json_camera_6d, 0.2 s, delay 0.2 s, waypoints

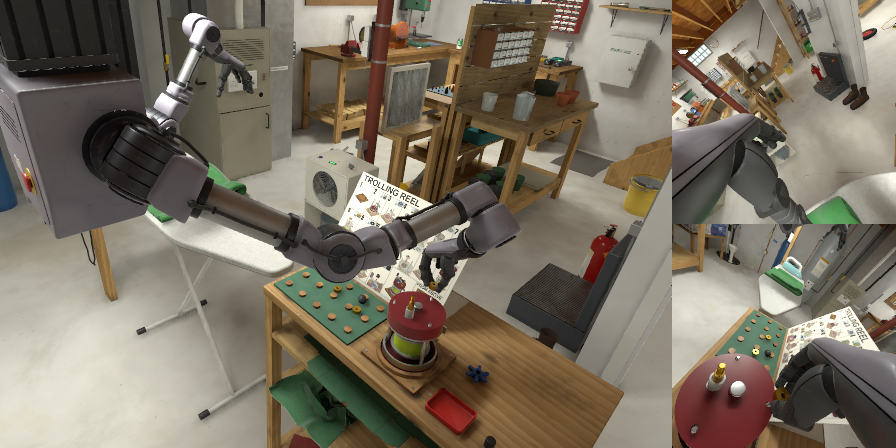R 225 138 1012, -8 89 46, -56 -42 72, 14, tips 15 33 124, 22 62 125, 5 62 125, -12 43 55, -28 40 51. L -336 -438 1459, -7 86 51, -73 30 -61, 96, tips 15 12 123, 26 -105 124, 5 -106 125, -16 -106 122, -40 -102 103. Base. Camera 805, 7 -86 -51
{"right": {"position": [0.225, 0.138, 1.012], "rotation": [-0.827, 0.199, -0.525, -0.556, -0.418, 0.718], "gripper": 0.014, "thumb": [0.015, 0.033, 0.124], "index": [0.022, 0.062, 0.125], "middle": [0.005, 0.062, 0.125], "ring": [-0.012, 0.043, 0.055], "little": [-0.028, 0.040, 0.051]}, "left": {"position": [-0.336, -0.438, 1.459], "rotation": [0.679, 0.416, -0.605, -0.731, 0.301, -0.612], "gripper": 0.096, "thumb": [0.015, 0.012, 0.123], "index": [0.026, -0.105, 0.124], "middle": [0.005, -0.106, 0.125], "ring": [-0.016, -0.106, 0.122], "little": [-0.040, -0.102, 0.103]}, "base": [0.000, 0.000, 0.000]}

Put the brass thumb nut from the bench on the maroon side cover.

{"right": {"position": [0.226, 0.145, 1.016], "rotation": [-0.830, 0.214, -0.515, -0.552, -0.449, 0.703], "gripper": 0.001, "thumb": [0.017, 0.052, 0.117], "index": [0.021, 0.052, 0.122], "middle": [0.005, 0.052, 0.120], "ring": [-0.012, 0.043, 0.056], "little": [-0.028, 0.040, 0.051]}, "left": {"position": [-0.336, -0.438, 1.459], "rotation": [0.679, 0.415, -0.605, -0.731, 0.302, -0.613], "gripper": 0.096, "thumb": [0.015, 0.012, 0.123], "index": [0.026, -0.105, 0.124], "middle": [0.005, -0.106, 0.125], "ring": [-0.016, -0.106, 0.122], "little": [-0.040, -0.102, 0.103]}, "base": [0.000, 0.000, 0.000]}
